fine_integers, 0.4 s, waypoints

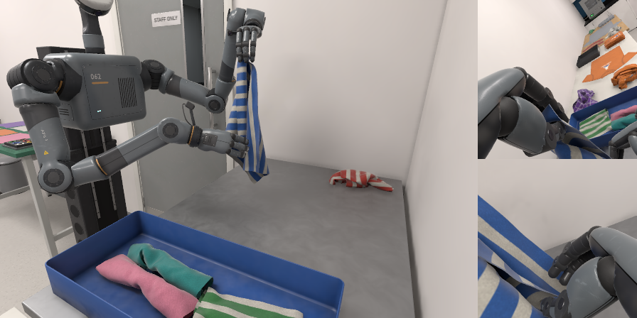R 582 88 1032, 18 90 -40, 98 -20 1, 26, tips 17 26 124, 25 68 125, 6 68 125, -14 68 121. L 563 148 1290, 14 -39 -91, -31 86 -41, 0, tips 17 -47 120, 24 -57 124, 6 -57 124, -13 -53 121. Base. Camera 977 -627 1260, -46 83 -32, 87 48 0
58182,8810,103224,-16779,-13827,-11036,2578,1688,2563,12368,2538,6753,12477,560,6829,12458,-1449,6834,12092,56282,14782,128975,-5244,29525,-6362,0,1659,-4668,12022,2440,-5693,12395,560,-5654,12365,-1310,-5309,12129,0,0,0

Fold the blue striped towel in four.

58494,9897,103624,-16780,-13828,-11036,2585,1643,2534,12342,2534,6775,12481,560,6749,12446,-1472,6882,12097,56279,14767,128980,-5341,29498,-6385,0,1955,-5884,11485,2351,-4518,11923,560,-5236,12140,-1326,-5376,12126,0,0,-1
